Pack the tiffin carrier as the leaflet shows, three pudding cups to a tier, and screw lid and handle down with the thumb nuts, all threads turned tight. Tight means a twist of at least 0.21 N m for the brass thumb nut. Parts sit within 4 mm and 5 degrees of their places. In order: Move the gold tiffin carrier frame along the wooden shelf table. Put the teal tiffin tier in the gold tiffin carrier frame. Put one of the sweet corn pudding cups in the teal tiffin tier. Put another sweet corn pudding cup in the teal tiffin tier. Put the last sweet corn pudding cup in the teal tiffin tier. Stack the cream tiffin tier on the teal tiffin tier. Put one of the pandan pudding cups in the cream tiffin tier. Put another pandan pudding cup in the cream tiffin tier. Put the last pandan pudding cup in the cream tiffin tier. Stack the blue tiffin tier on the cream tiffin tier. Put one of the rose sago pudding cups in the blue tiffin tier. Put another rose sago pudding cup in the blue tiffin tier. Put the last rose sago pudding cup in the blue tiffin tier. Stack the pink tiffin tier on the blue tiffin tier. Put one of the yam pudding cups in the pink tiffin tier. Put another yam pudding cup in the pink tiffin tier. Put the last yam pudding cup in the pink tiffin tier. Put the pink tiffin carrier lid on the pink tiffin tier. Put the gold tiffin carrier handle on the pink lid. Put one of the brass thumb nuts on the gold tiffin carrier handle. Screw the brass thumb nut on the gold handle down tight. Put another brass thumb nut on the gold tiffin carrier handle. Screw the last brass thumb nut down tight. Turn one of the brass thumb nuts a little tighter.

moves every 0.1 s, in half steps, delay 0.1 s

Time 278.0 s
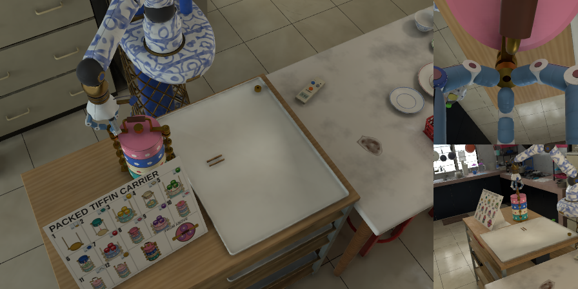C557 R418791456500600500445500416015t500484632i514507632m487508632e451703527

R501506498500606500500t500500502e531512488
R501498498500522500500i500503502m499500502
R500492500500432500500
R498492499499392502500t500499501i501501501
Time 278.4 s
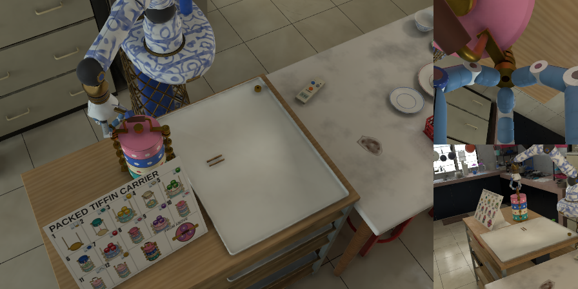C557 R418790456500600500432500427016t500484633i513509633m486508633e453704526

R500494500499382502500i501499500m500500499
R500498500500382500500t500500499
R500500500500390500500i500499499
R500500500500432500500
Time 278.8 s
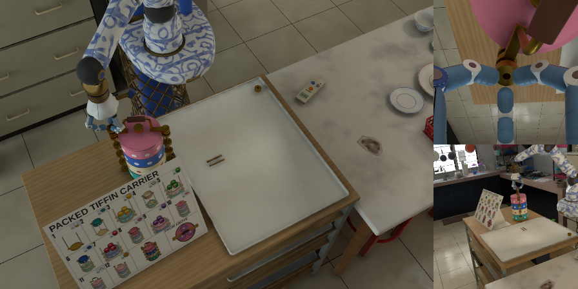C557 R418789456500600500512500401016t500484633i514508633m486508632e448702528

R500500500500476500500
hold
hold
R502508501
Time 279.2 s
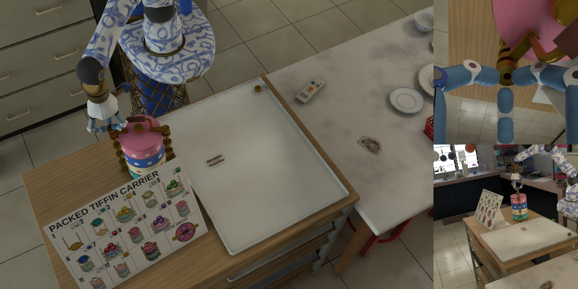C557 R418789456500600500523500403016t500484633i514508632m486508632e447702529

R502514499500510500500
R502512499500550500500
R500508500501594498500
R500508500501614498500i500501501m500500501
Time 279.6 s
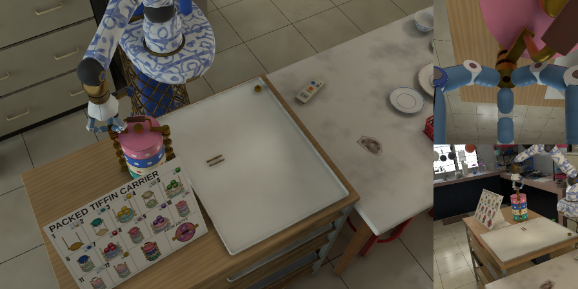C557 R418791456500600500486500401015t500485632i514507632m486508632e449703527

R501508498502620501500
R501508498502620501500t500499502i500502502
R501506498500604500500m500501502
R501498498500520500500
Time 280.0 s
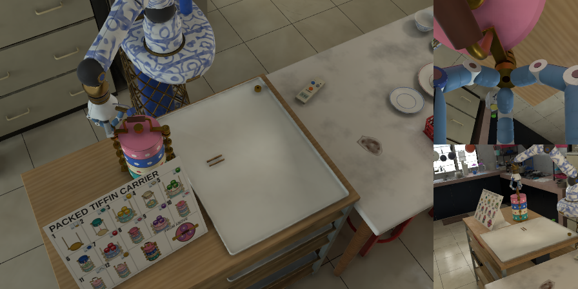C557 R418791456500600500417500445015t500484632i513507632m486507632e453704526

R501492498500432500500i501503502
R498492499500390500500e483492508
R498494501500382500500i501500500e483494508
R500498500500382500500t500500499i500499499m500499499
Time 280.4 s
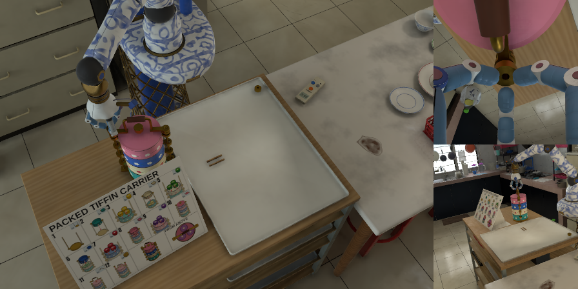C557 R418789456500600500460500409017t500484633i514509634m486509633e451703527

R500500500500390500500
R500508500500432500500
R500516500500484500500
R501512498500546500500
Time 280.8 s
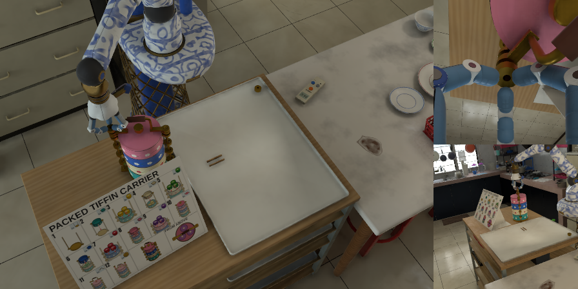C557 R418791456500600500520500402016t500484632i514508632m486507632e447703528

R500508500500596500500
R500508500500616500500t500500501m500501501
R500508500501620498500
R501508498501622498500i500502502
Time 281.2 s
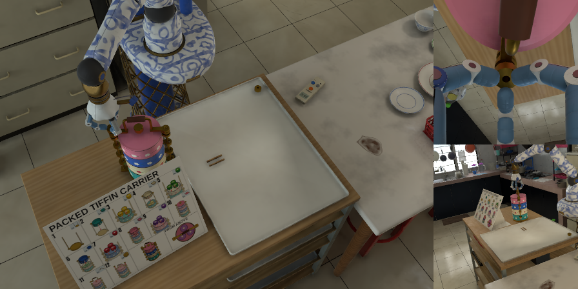C557 R418791456500600500455499411015t500484632i514507632m487508632e450703527

R501506498502604501500t500500502m499501502
R501498498500520500500i500502502
R501492498500432500500t500499502
R500492500500392500500
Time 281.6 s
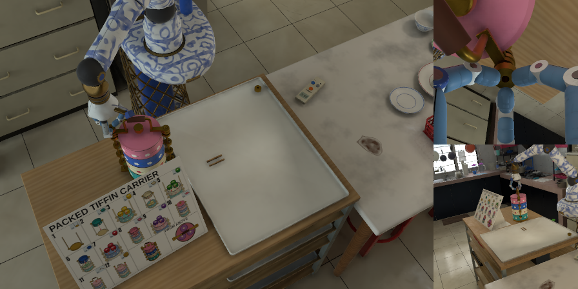C557 R418790456500600500425500434016t500485633i514508633m486508633e453704526

R499496502499384502500
R500498500499386502500t500500499i500499499m500499499e486494506
R500498500500428500500
hold
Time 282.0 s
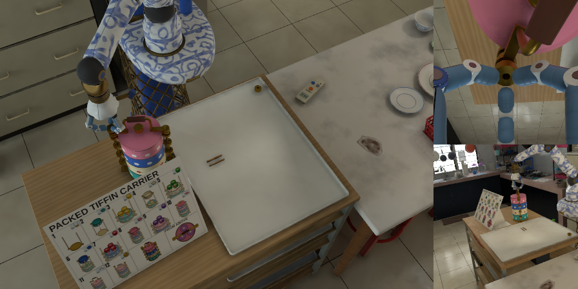C557 R419789456500600500500500400016t500484633i514508633m486508633e449702528

hold
R500500500500500500500
hold
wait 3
R500500500500496500500
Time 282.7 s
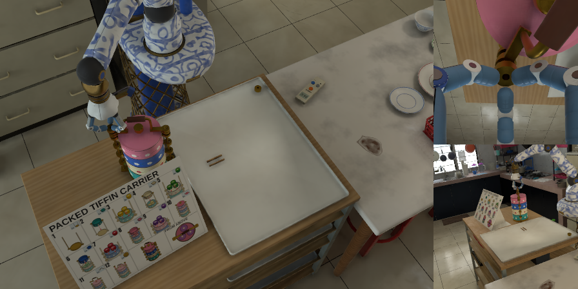C557 R418789456500600500502500400016t500484633i513508632m486508632e448702528

R498500501500478500500
R498500501500462500500
R499508502500470500500
R500514500500496500500
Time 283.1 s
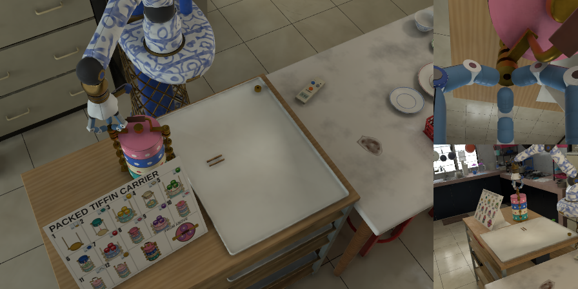C557 R418790456500600500521500402016t500484633i514508632m486508632e447702528

R500512500500548500500
R500508500501596498500
R501508498501616498500i500501501
R501508498502620501500
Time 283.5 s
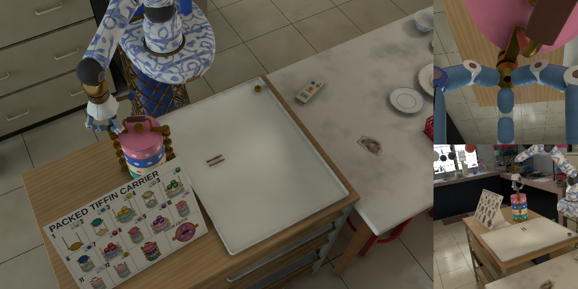C557 R418791456500600500475500403015t500484632i514507632m487508632e449703527

R501508498502620501500t500499502i500502502m499501502
R501506498500604500500i500503502
R501498498500520500500i501503502
R499492498500430500500i501504502
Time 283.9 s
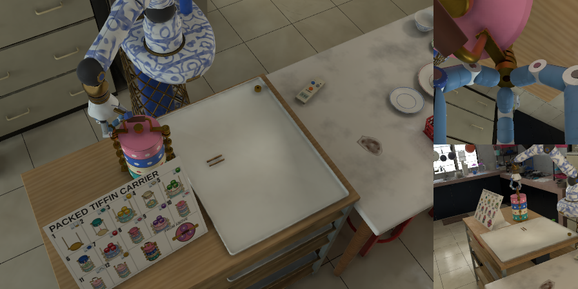C557 R418791456500600500419500441015t500484633i513508632m486508632e453704526

R498492499500390500500i501502501
R499494502500384500500i500499500
R500498500500382500500t500500499m500500499
R501500498498390499500
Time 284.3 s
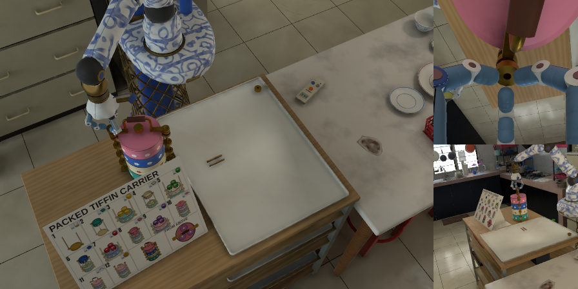C557 R418790456500600500492500400017t500484633i514509633m486508633e448703528

R500508500498432499500
R500514500500486500500
R500512500502546501500e517506490
R500508500502594501500
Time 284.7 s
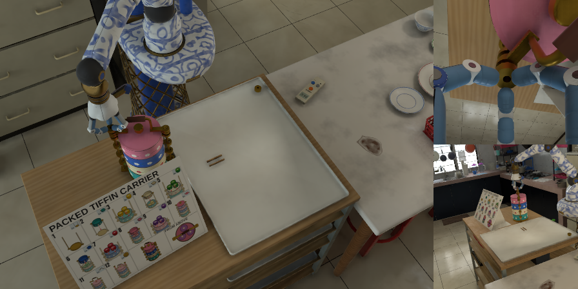C557 R418791456500600500515500401016t500484632i514507632m486508632e446702528

R500508500500616500500t500500501
R500508500500620500500m500500501
R500508500502622499500i500502501
R498506499502606499500
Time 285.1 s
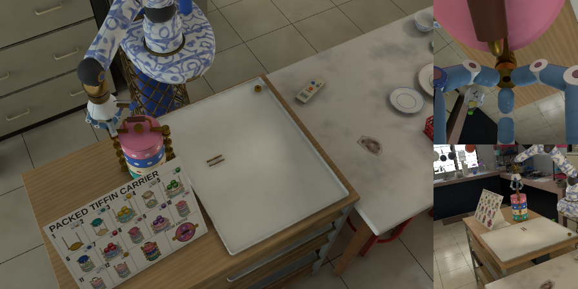C557 R418791456500600500428500431015t500484632i514507632m486508632e453704526

R498498499500522500500m500499502
R498492499499432502500t500500502
R498492499499392502500t500500501
R500494500500384500500
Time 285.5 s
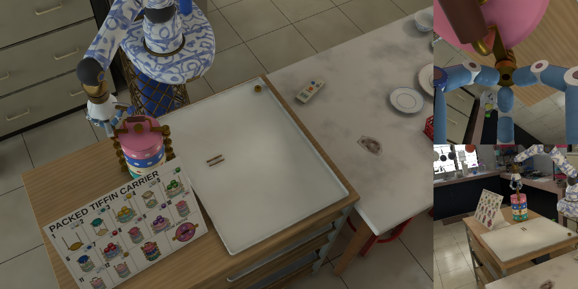C557 R418790456500600500449500414016t500484634i514509633m486507634e451703527

R500498500500380500500t500500499m500500499
R500500500500390500500i500499500
R500508500500432500500
R500514500500484500500
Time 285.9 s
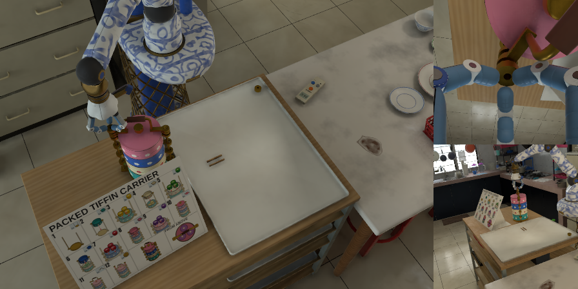C557 R418790456500600500521500402016t500484633i514508633m486507633e447702528

R500512500500546500500
R500508500500596500500m500501500
R500508500501618498500i500501501m499501501e529510487
R500508500501620498500
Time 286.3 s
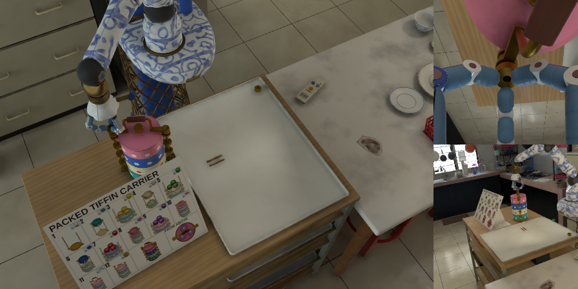C557 R418791456500600500465500406015t500484632i514507632m487508632e450703527

R501508498502620501500
R501506498502604501500t500499502i500502502
R501498498500522500500i500503502
R500492500500434500500m498501502
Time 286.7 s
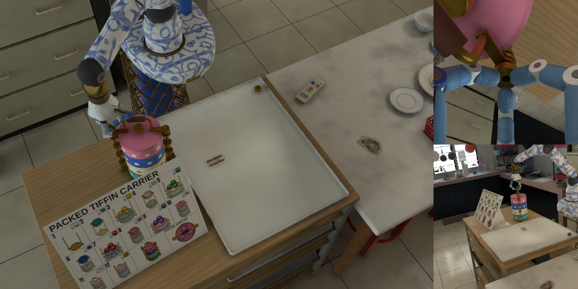C557 R418791456500600500419500441015t500484632i513507632m486508632e454704526

R498492499500392500500m499500501
R500494500500382500500i501500500
R500498500500380500500t500500499i500499499m501500499
R500500500498390499500
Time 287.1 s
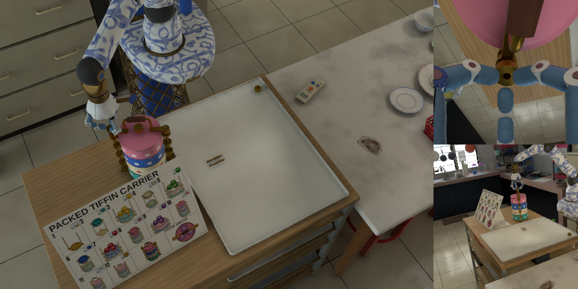C557 R418790456500600500492500400017t500483633i514509633m485508633e449703528

R500508500498432499500
R500514500500486500500
R502512501500548500500
R500508500500594500500
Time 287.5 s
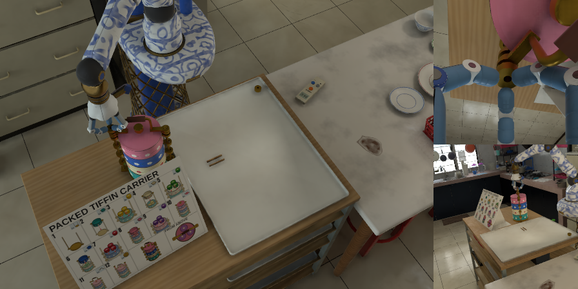C557 R418791456500600499507499400016t500484632i514507632m486508632e448702528

R500508500502614499500t500500501m500500501
R501508498502620499500i500501501e529512486
R501508498502622501500i500501502m499499502
R501506498500606500500t500500502i500502502
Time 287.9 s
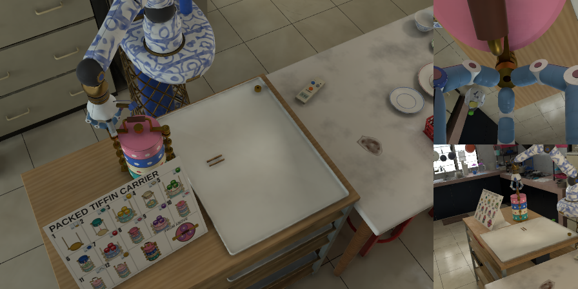C557 R418791456500600500428500431015t500484632i514506631m487508631e453704526

R501498498500522500500
R500492500500432500500i501503502
R498492499500392500500
R500494500500382500500i501500500
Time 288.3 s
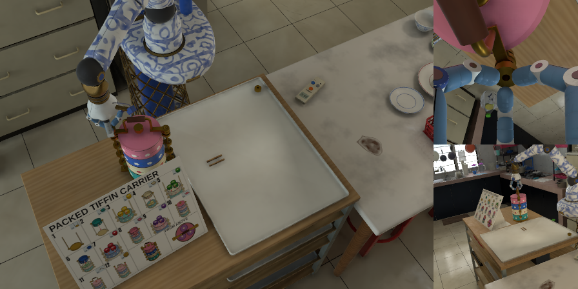C557 R418790456500600500449500414016t500484633i514509633m486507633e451703527

R500498500499382502500t500500499i500499499m500501499
R500500500498392499500
R500500500500432500500
R500500500500476500500
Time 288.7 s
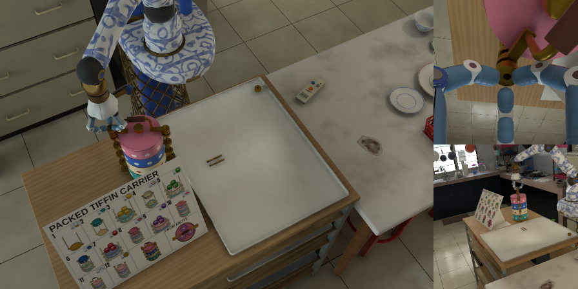C557 R418790456500600500520500402016t500484633i514508633m486508633e447702528

R502500499500496500500
hold
hold
R500508500
R500516500500508500500
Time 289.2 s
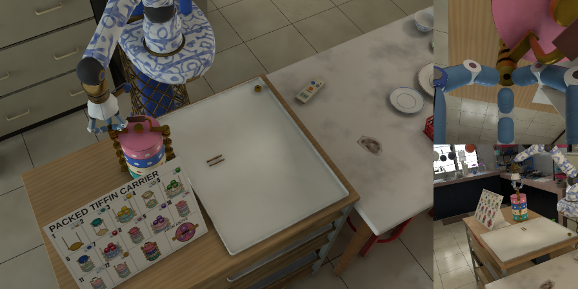C557 R418790456500600500522500403016t500484633i514508633m486508632e447702528

R500512500500550500500
R500508500501594498500
R500508500501616498500m500499501
R500508500502620501500t500499501i500501501e531510488
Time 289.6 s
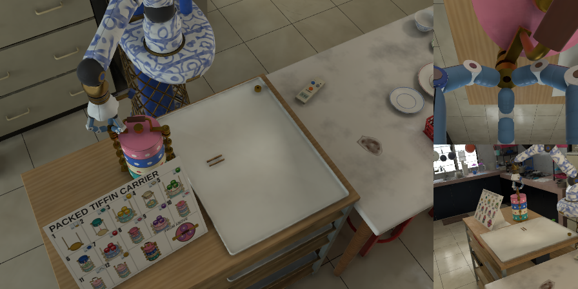C557 R418791456500600500486500401016t500485632i514507632m486509632e449703527

R500508500502620501500e531512486
R501506498500604500500t500499502i499502502e524510488
R501498498500520500500m499500502
R500492500500430500500
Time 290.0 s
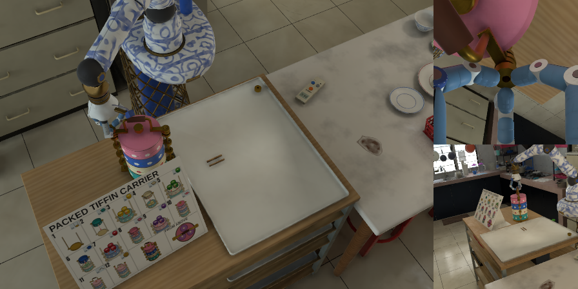C557 R418791456500600500416500445015t500484632i514507632m486508632e454705525

R498492499500390500500m500500501
R499494502500384500500i501500500
R500498500500382500500t500500499m501500499
R500500500498390499500i500499499
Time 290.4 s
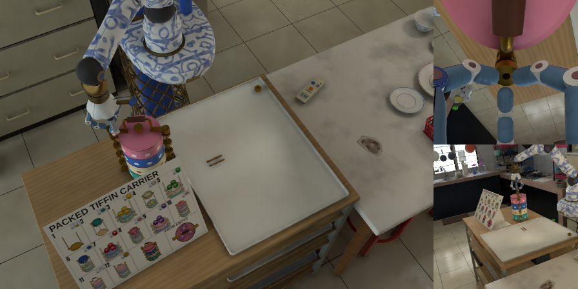C557 R418790456500600500481500402016t500483634i514509633m486508633e449703528

R500508500498432499500
R500514500500484500500
R501512498502546501500
R501508498502596501500
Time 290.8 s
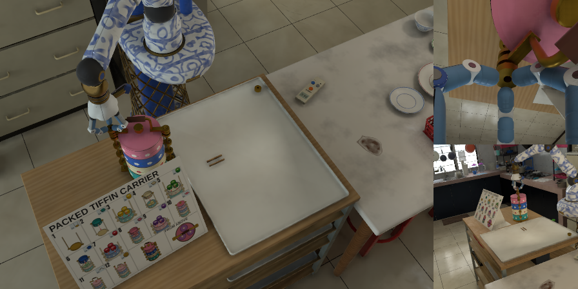C557 R418791456500600500515500401015t500484632i514507632m487508632e448703528

R500508500500616500500t500500501i500501501
R500508500500620500500m499501501
R501508498501622498500e531512486
R501506498501606498500t500500502i500502502m498501502
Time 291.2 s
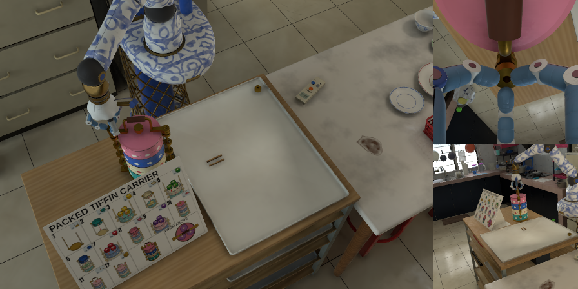C557 R418791456500600500436500423015t500484632i514506632m487508632e453704526

R499498498500522500500i500503502
R498492499499432502500
R498492499499392502500
R500494500500384500500i501500500m501500500
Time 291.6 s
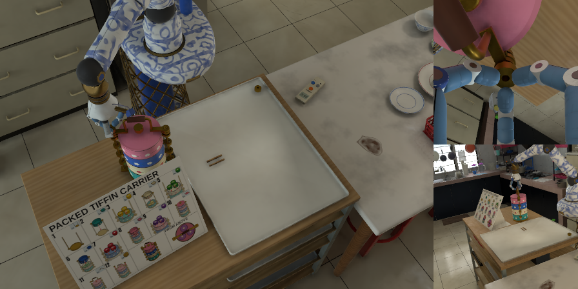C557 R418790456500600500440500420017t500484633i513509633m485508633e452703527

R500498500500382500500t500500499i500499499
R500500500500390500500m501499499
R500508500500432500500
R500516500500484500500
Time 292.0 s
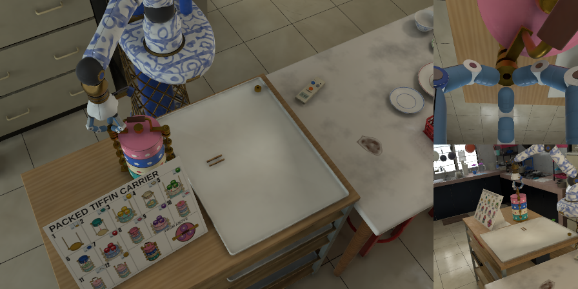C557 R418790456500600500518500402016t500484633i514508633m486508633e447702528

R500512500500546500500
R502508501500596500500
R500508500502616501500t500499501i500500501m499500501
R500508500502620499500
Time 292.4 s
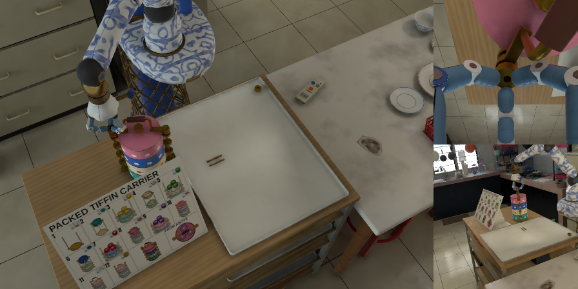C557 R418791456500600500476500403015t500485632i514507632m487508632e450703527

R501508498501622498500e529512486
R501506498500604500500t500499502i500502502m499501502
R501498498500522500500
R500492500500434500500m498501502
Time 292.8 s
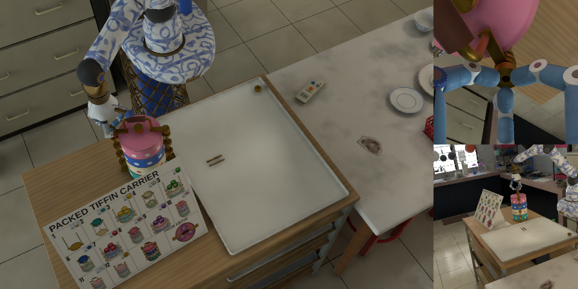C557 R418791456500600500416500445014t500485632i513507632m487507632e454705525

R498492499500392500500
R500494500499382502500m500500499
R500498500499382502500t500500499i500499499m501500499
R500500500500390500500
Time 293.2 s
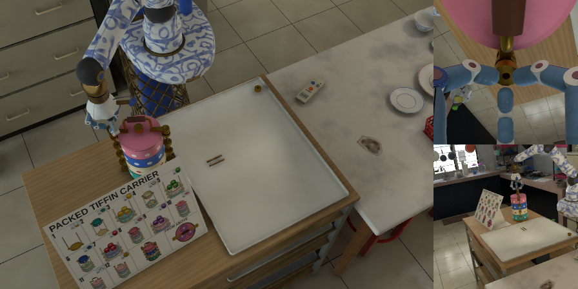C557 R418790456500600500481500402017t500484634i514509633m486508633e449703528

R500508500500432500500
R500514500500486500500
R502512501501546498500
R500508500501594498500
